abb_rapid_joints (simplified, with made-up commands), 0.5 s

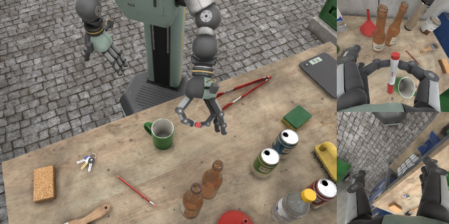R joints 138 8 -113 94 -71 46 85, 485 -3 155, 0 0 -100, 0 100 0, 126, tips 0 -75 145, 23 74 147, 0 74 147, -23 74 147. L joints 151 -17 140 113 33 -7 -62, 660 404 204, 77 18 -61, 40 -89 24, 12, tips 0 18 127, 23 -77 145, 0 -11 130, -23 -77 145. Torso joints 582. Camera 1059 465 880, -52 -19 -83, -35 94 0
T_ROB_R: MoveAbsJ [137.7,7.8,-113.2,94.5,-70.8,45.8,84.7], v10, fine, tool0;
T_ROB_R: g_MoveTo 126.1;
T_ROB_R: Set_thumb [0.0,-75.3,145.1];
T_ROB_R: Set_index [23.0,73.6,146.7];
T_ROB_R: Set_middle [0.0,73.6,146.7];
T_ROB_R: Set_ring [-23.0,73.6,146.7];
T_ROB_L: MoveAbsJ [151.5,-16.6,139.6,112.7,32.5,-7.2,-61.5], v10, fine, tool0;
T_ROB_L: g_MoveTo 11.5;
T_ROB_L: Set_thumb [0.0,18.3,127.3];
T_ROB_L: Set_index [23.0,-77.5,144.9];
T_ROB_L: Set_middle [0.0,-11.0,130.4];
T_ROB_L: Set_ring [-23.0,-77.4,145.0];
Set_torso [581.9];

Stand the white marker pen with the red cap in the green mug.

T_ROB_R: MoveAbsJ [137.6,7.8,-113.2,94.5,-70.7,45.7,84.8], v10, fine, tool0;
T_ROB_L: MoveAbsJ [152.7,-16.4,142.7,116.7,40.0,-20.7,-82.3], v150, fine, tool0;
T_ROB_L: g_MoveTo 0.0;
T_ROB_L: Set_thumb [0.0,12.7,124.6];
T_ROB_L: Set_index [23.0,-78.2,145.0];
T_ROB_L: Set_middle [0.0,-1.9,125.2];
T_ROB_L: Set_ring [-23.0,-78.2,145.0];
